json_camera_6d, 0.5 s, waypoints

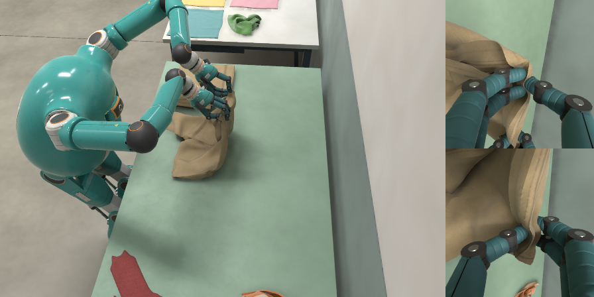R 1 -115 1527, 69 52 51, 72 -40 -57, 0, tips 0 2 140, 12 16 145, -12 15 146. L 16 -217 1591, 69 51 52, 72 -41 -55, 0, tips 0 13 143, 12 -1 144, -12 0 142. Base. Camera 2099, -3 -66 -75
{"right": {"position": [0.001, -0.115, 1.527], "rotation": [0.088, -0.755, 0.649, 0.719, -0.403, -0.566], "gripper": 0.000, "thumb": [0.000, 0.002, 0.140], "index": [0.012, 0.016, 0.145], "middle": [-0.012, 0.015, 0.146]}, "left": {"position": [0.016, -0.217, 1.591], "rotation": [0.067, -0.758, 0.649, 0.725, -0.410, -0.554], "gripper": 0.000, "thumb": [0.000, 0.013, 0.143], "index": [0.012, -0.001, 0.144], "middle": [-0.012, 0.000, 0.142]}, "base": [0.000, 0.000, 0.000]}

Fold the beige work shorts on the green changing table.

{"right": {"position": [0.001, -0.115, 1.526], "rotation": [0.087, -0.756, 0.649, 0.719, -0.403, -0.566], "gripper": 0.000, "thumb": [0.000, 0.018, 0.128], "index": [0.012, -0.004, 0.136], "middle": [-0.012, -0.005, 0.136]}, "left": {"position": [0.016, -0.218, 1.590], "rotation": [0.066, -0.758, 0.649, 0.725, -0.411, -0.554], "gripper": 0.000, "thumb": [0.000, -0.010, 0.130], "index": [0.012, 0.016, 0.135], "middle": [-0.012, 0.013, 0.135]}, "base": [0.003, -0.030, 0.000]}
